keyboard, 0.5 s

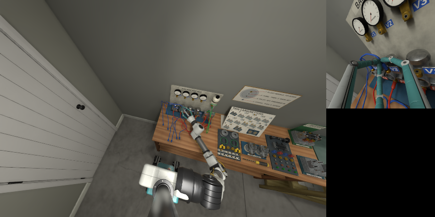R 211 1027 618, -42 15 89, 47 88 7, 1, tips 0 -7 199, 10 1 200, -4 -2 199. Base. Camera 1183, 0 86 51, 100 0 0

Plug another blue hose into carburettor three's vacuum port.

> d1 f12 s1 z46
